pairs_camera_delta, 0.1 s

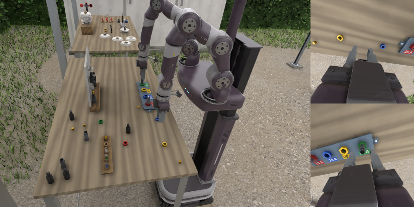R -91 -198 1486, -8 81 59, -13 -59 80, 47. L 27 74 1095, -8 80 60, -21 -60 77, 34. Base. Camera 815, 8 -80 -59

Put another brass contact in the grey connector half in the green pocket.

R: position x=+0 y=+0 z=+0 | L: position x=+20 y=+40 z=-34 rotation rx=-0.4 ry=+0.0 rz=-0.1 | base forward=+0 left=+0 turn_left=+0.0
